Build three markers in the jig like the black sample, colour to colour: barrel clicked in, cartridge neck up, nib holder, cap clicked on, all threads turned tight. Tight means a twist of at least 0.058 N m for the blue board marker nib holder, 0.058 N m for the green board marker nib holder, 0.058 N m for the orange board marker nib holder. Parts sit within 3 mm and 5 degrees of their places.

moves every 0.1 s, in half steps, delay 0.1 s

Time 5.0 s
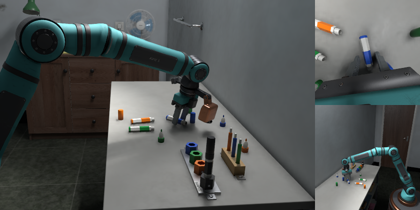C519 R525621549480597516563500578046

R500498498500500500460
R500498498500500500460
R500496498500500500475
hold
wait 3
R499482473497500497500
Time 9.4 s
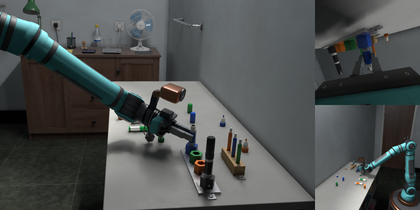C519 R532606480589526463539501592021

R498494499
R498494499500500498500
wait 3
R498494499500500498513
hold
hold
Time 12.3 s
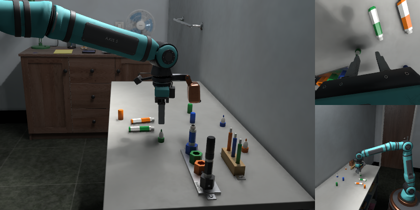C519 R506607515496600499497501600046

R452518553494482565500
R455530542493488545500
R465528525494494526500
R478518512
hold
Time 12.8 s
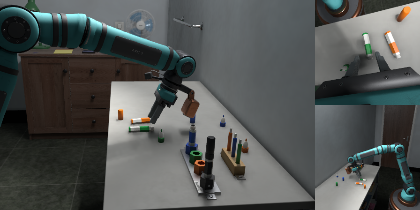C519 R497612526455589493484500599046

hold
hold
R491512496
R482526494
R478536493
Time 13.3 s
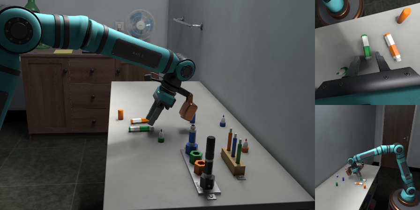C519 R495614527454588492484500599046

R480534495
R484524496
R489516497
hold
R497502497
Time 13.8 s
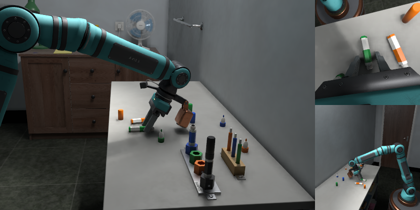C519 R492620526454588492484500599046

hold
R500498498502500500460
R498498499502500500460
R498498499500500500469
R498498499500500500500
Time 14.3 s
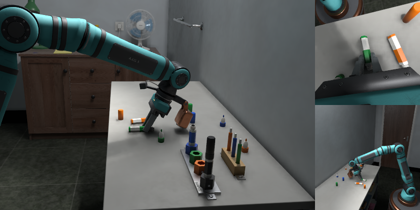C519 R491621526454588493484500599021

hold
hold
R504476476501498496500
R511454452501496489500
R525436419506490467500
R541434399513484445500
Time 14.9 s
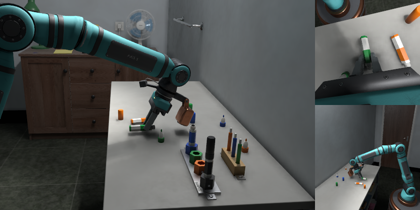C519 R493617522457590492482500598021

R553438390519476427500
R562444394523474418500
R566450401526472413500
R569452406530474414500
R572454408532474416500
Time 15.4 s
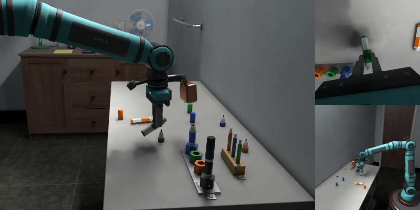C519 R506604498515599508463498593021

R570454410535474419500
R564460420533476428500
R555466431530480439500
R549472440528484448500
R544476446526488454500
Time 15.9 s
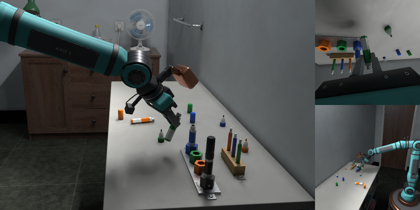C519 R518597483553578534448499585021

R542478446525488459500
R548482438523488461500
R555488433524488465500
R555502439518492473500
R544514452510496483500
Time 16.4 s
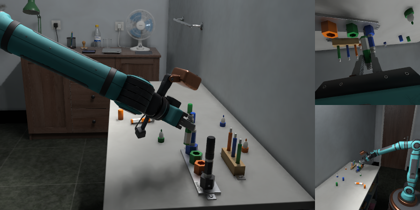C519 R529594471568552552440499580021

R526516473
R510508489501500498500
hold
hold
hold
hold
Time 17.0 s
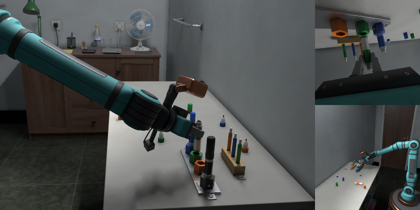C519 R534596466570547554439500579021

hold
hold
R497498503
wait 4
R498502500
R498508500
R498516500
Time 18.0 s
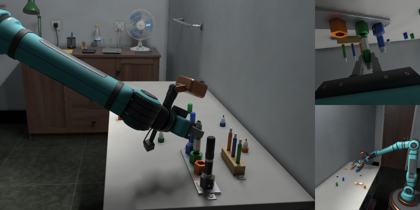C519 R534597466570547554439500579021

R498520500
R498526500
R498530500
R498532500
R500532502499500502500
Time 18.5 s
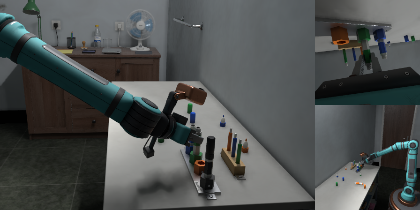C519 R534602466570547554439500579021

R501534504497500503500
R503534503495500505500
R503534503
hold
R500512502499500502500
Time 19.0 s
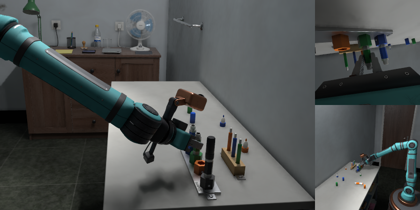C519 R534606466570547554439500579021

R498504500500500500500
R498500500
R498496500501500498500
R498494500
hold
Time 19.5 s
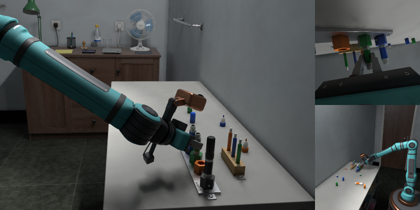C519 R534606466570547554439500579021

hold
R498494500500500500513
hold
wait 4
R498460500
R496424507500500500512
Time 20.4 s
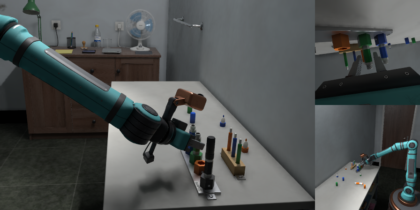C519 R534605466570547554439500579034

R484402535495502505500
R473412566491504513500
R466444587483506521500
R465472591478506528500
R466496585475508533500
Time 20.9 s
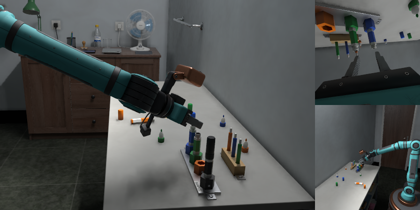C519 R530590477567556549441500581046

R468506578474510537500
R465512581473510542500
R461520590469512549500
R453526600465514556500
R448530612460516564500
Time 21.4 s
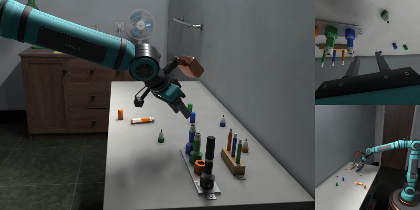C519 R523592494551579534445499584046

R441534620460518570500
R437538627461518574500
R434540630462518578500
R430540633464518577500
R430542633468516576500
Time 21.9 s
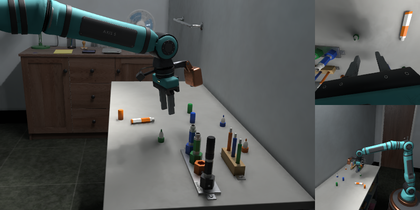C519 R511600519507600503457500590046

R433544628475514564500
R438544615484510549500
R446542588491506531500
R457538560
R474524529
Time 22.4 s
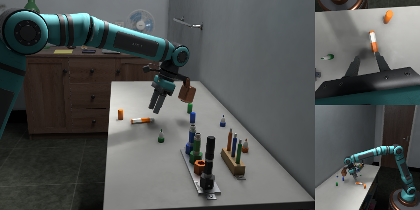C519 R498609546465592486466501594046

R486512512
hold
hold
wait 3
R501496496
hold
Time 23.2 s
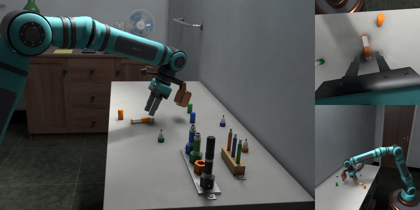C519 R494613550462591486466500594046

R501496496
hold
hold
R493514496500502500500
R486528493
R482536492
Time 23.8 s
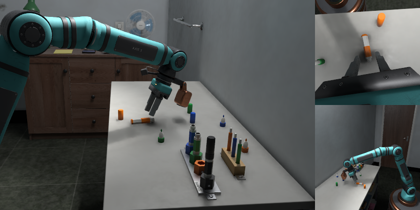C519 R495613549462591486466500594046

R483534492
R486526493
R490518494
hold
R497502497
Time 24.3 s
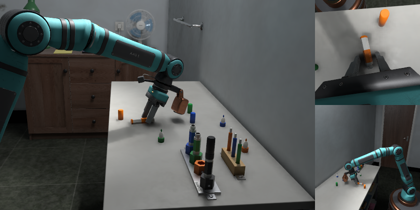C519 R491620548462591486467500594046

hold
R500498498500500500460
R500498498500500500460
R500498498500500500467
hold
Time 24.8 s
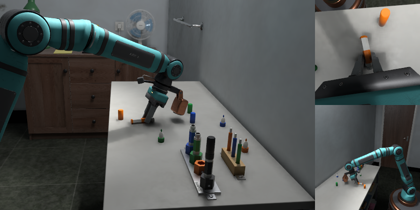C519 R491621548462591486467500594021

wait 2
R499480473502500500500
R503464446503498495500
R511448402508496482500
R522446375512494466500
R534448355520490448500
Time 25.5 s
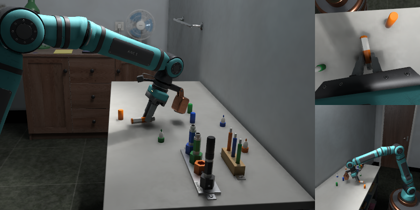C519 R492617541465593488466500594021

R545452351527486434500
R553454351530484424500
R558454353534484421500
R562454354536484421500
R565454356536484423500
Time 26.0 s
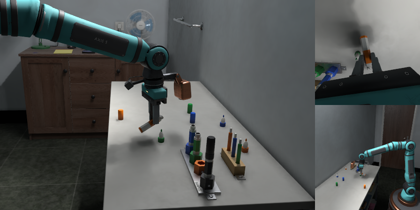C519 R502607510509599506457499590021

R562458369536486429500
R557462383533488436500
R550468397530490445500
R546470406527490452500
R544474413526492456500
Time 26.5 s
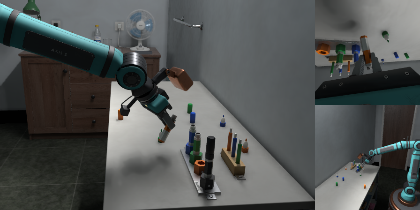C519 R514599483552578534447499585021

R545476417525492459500
R547478416523494461500
R555480408522494464500
R565484399521494468500
R565498407517496477500
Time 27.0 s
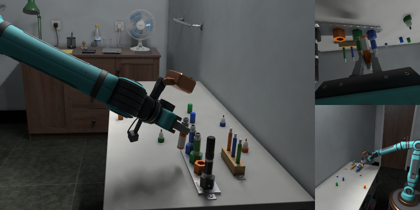C519 R525594465569552550441500581021

R557514432509496485500
R538516462504498493500
hold
hold
hold
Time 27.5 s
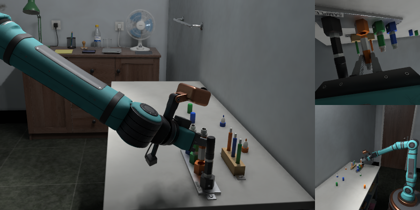C519 R536596451573540556439500579021

hold
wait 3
R497498505
R495498505
hold
hold
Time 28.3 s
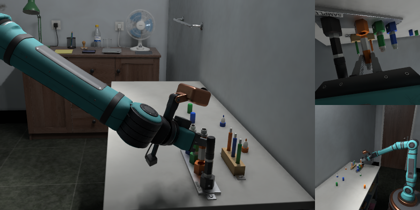C519 R536596451573540555439500579021

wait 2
R498502500
R500508500498502500500
R500516500
R498520500
R498526500
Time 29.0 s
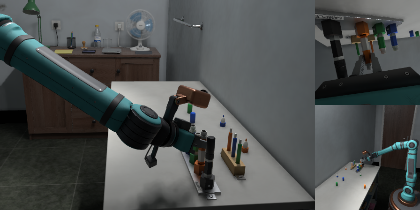C519 R536598451573541555440501580021

R498530500
R498532500499500502500
R499532502
R501534504497500505500
R501534504
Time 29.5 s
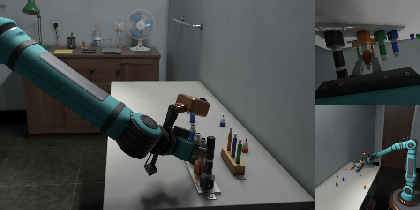C519 R536603451573541555440501580021

R503534503
R501522504497500505500
R500510502499500502500
R498504500498500500500
R498498500500500500500
R496494501
hold
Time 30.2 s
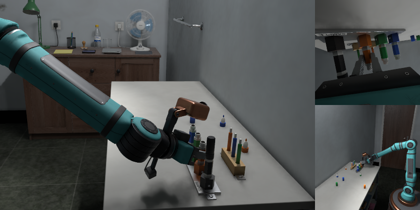C519 R536606451573541554440501580021

hold
hold
R496494501501500498513
hold
hold
hold
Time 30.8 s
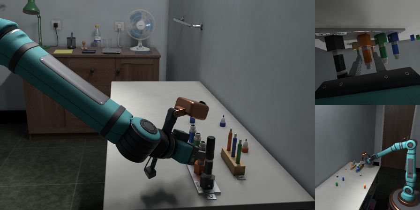C519 R535605451573540555440501580034

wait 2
R498460500
R503424503499500502492
R525396518495510505500
R550400537492522510500
R579430552491530515500
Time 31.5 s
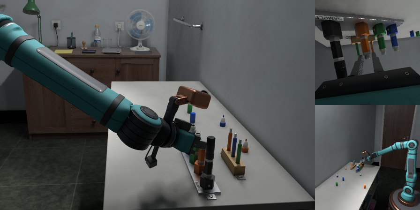C519 R537596452573542554441500581026

R593466557491532515500
R584504547494524510500
R565526535
R533524518
R513512509
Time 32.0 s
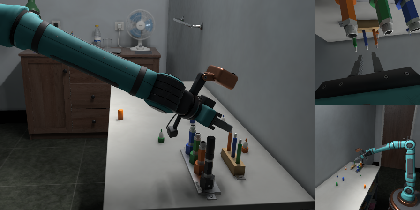C519 R555591463578551537457500590026

hold
hold
hold
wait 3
R498498499
hold
